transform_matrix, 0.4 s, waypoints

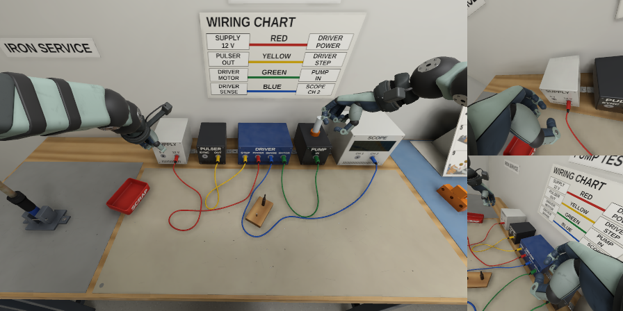R 539 -241 256, -18 40 -90, 91 42 0, 11, tips 14 22 90, 14 57 92, 6 36 62, -9 33 55. L 577 218 154, 11 -37 -92, -70 -69 19, 12, tips 15 -22 91, 14 -57 92, 5 -36 62, -8 -34 55. Base. Head 0 45. Camera 136 -1 568, 70 0 -71, 0 -100 0
right matrix: -0.381 0.906 -0.185 0.539 0.813 0.423 0.400 -0.241 0.440 0.002 -0.898 0.256; gripper: 0.011; thumb: 0.014 0.022 0.090; index: 0.014 0.057 0.092; middle: 0.006 0.036 0.062; ring: -0.009 0.033 0.055
left matrix: 0.708 -0.696 0.114 0.577 -0.618 -0.691 -0.375 0.218 0.340 0.195 -0.920 0.154; gripper: 0.012; thumb: 0.015 -0.022 0.091; index: 0.014 -0.057 0.092; middle: 0.005 -0.036 0.062; ring: -0.008 -0.034 0.055
base: 0.000 0.000 0.000
head: 0.000 0.787

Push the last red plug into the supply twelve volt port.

right matrix: -0.382 0.906 -0.183 0.539 0.813 0.423 0.400 -0.241 0.439 0.004 -0.898 0.256; gripper: 0.012; thumb: 0.014 0.022 0.091; middle: 0.006 0.037 0.062; ring: -0.009 0.033 0.056
left matrix: 0.352 -0.936 0.024 0.563 -0.856 -0.333 -0.396 0.224 0.379 0.119 -0.918 0.193; middle: 0.005 -0.036 0.063; ring: -0.008 -0.034 0.056
